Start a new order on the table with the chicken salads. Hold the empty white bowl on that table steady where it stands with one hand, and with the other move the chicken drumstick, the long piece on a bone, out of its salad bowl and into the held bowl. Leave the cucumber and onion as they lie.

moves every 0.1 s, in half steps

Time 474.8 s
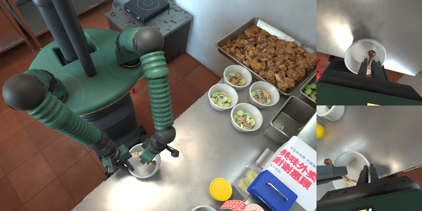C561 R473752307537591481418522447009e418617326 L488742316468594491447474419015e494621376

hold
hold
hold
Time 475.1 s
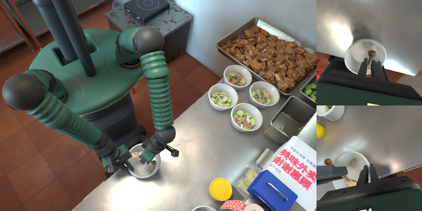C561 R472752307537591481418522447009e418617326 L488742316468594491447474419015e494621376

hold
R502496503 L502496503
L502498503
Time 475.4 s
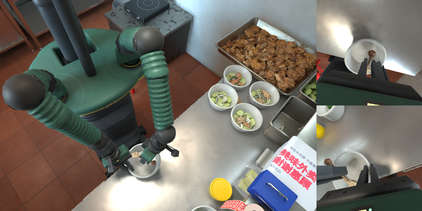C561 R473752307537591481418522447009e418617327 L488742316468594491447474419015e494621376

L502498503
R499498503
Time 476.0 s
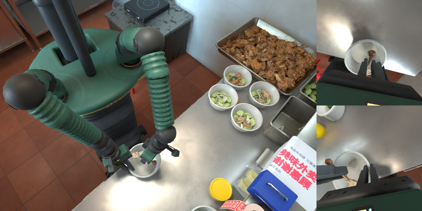C561 R473752307537591481418522447009e418617327 L488743316468594491447474419015e495622375

L499536503
L500548500497498499500
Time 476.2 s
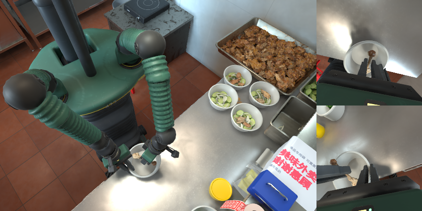C561 R473752307537591481418522447009e418617327 L488748316468594491447474419015e496624374

L500548500
L499540503
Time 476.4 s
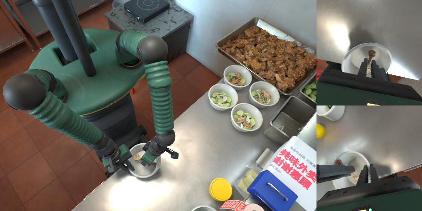C561 R473752307537591481418522447009e418617327 L488752316468594490448474419015e497627372

L499530503
L499520503
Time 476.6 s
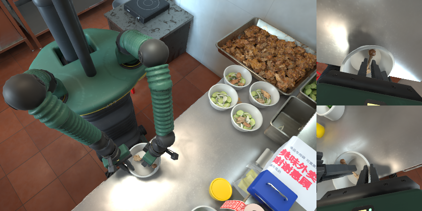C561 R473752307537591481418522447009e418617327 L488756316468594490448473419015e498629371

L497510502
hold
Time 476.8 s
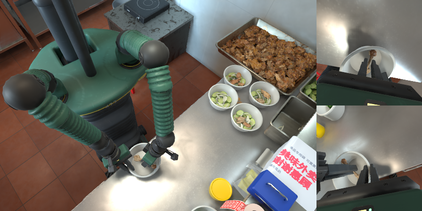C561 R473752307537591481418522447009e418617327 L488757316468594489448473419014e499630370

L498500504
hold
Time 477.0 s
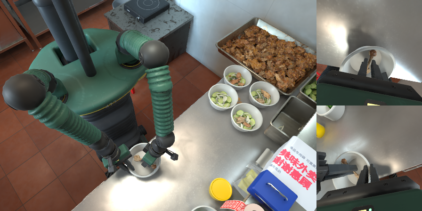C561 R473752307537591481418522447009e418617326 L488757316468594489448473419014e499630370

hold
L498498504500502500526
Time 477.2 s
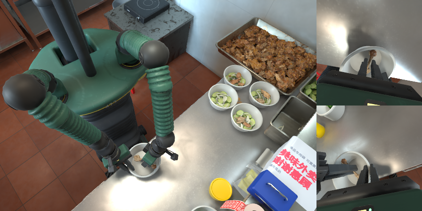C561 R473752307537591482418522447009e418617326 L488757316468594489448473419015e499630370

hold
L499498503
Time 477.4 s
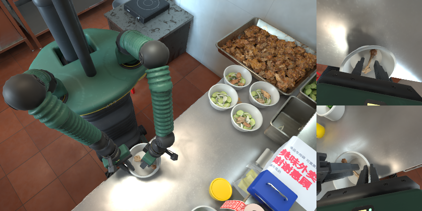C561 R473752307537591481418522447009e418617327 L488757316468594490447473419040e499630370

hold
L499490503
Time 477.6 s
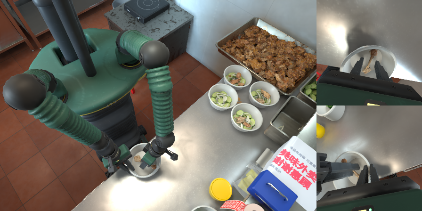C561 R473752307537591481418522447009e418617327 L488757316468594490447473419040e499630370

L499476503
L498452501
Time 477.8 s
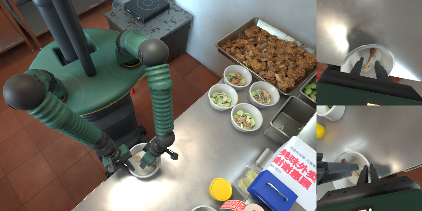C561 R473752307537591481418522447009e418617327 L488754316468594490447473419040e498629371

L500426500
L503406508
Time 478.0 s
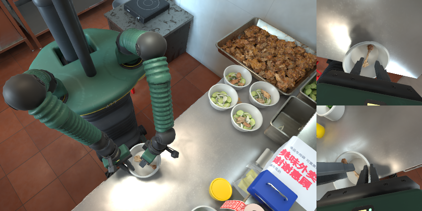C561 R473752307537591481418522447009e418617327 L488746316468594489447473419040e497625374

L508396519
L517402539
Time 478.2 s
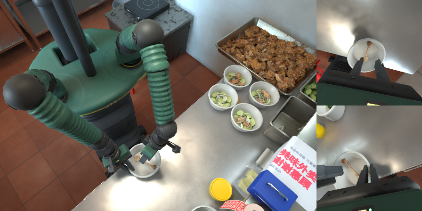C561 R473752307537591481418522447009e418617327 L489738318469594489447473419040e494618379

L526416562503500501500
L530434576
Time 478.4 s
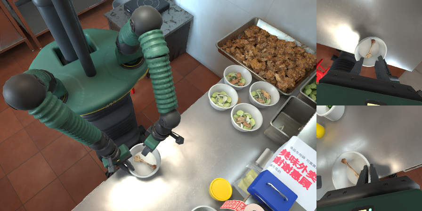C561 R473752307537591481418522447009e418617327 L492727325469594490447474419040e493612386

L534452581
L531468573
